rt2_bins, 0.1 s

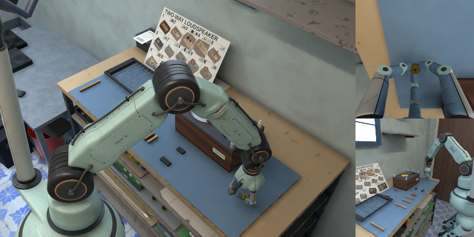R 429 -275 49, 0 0 -100, 51 86 0, 17, tips 0 -16 146, 15 9 146, -15 8 146. Base. Camera -233 -644 1115, 49 52 -70, 73 -68 0

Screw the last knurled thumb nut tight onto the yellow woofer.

0 129 128 146 128 128 128 251 128 128 128 128 128 128 128 128 128 128 128 128
